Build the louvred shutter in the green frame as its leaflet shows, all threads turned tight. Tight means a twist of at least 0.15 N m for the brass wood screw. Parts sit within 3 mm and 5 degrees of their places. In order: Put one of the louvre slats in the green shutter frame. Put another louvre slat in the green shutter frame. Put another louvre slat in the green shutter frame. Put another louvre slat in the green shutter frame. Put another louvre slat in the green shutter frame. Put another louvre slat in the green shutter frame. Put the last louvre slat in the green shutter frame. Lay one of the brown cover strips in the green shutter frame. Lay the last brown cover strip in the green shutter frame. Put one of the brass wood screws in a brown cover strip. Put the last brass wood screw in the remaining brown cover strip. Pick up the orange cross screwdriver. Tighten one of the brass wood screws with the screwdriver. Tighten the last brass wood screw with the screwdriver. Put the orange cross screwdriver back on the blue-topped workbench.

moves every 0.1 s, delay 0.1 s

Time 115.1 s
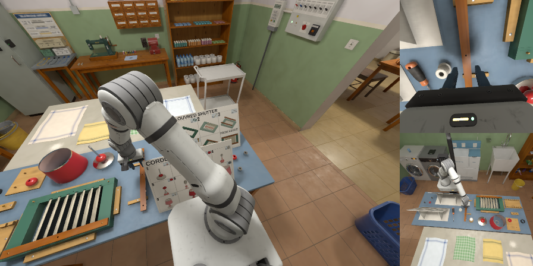C549 R412681338500600500404500472041e461548309

R500514500
R500506499
R500501499500500500500
hold
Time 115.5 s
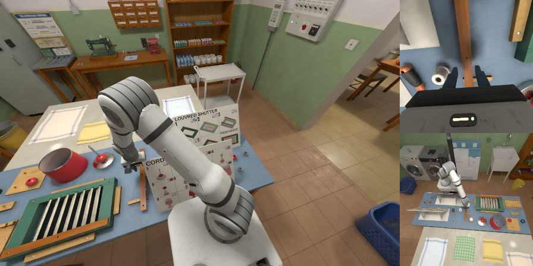C549 R412685338500600500404500471041e459550310

R499500500
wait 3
R500507500
R499514500
R498519500
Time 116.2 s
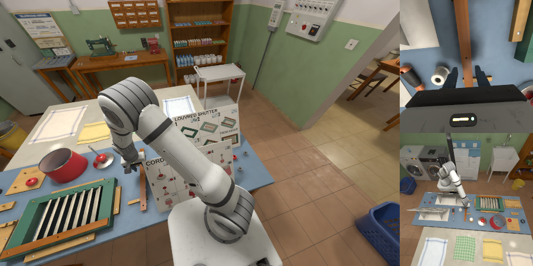C549 R412687338500600500404500471041e457552311

R498519500500499499500
R499516500
R500513500
hold
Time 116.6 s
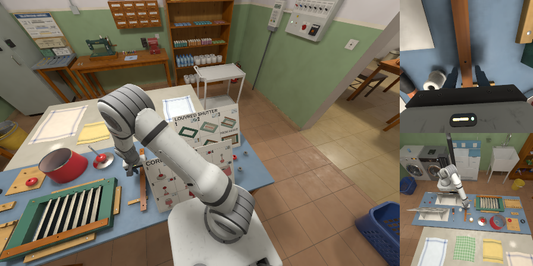C549 R412694338501600500404501471041e454557313

hold
hold
R500500500500500500460
hold
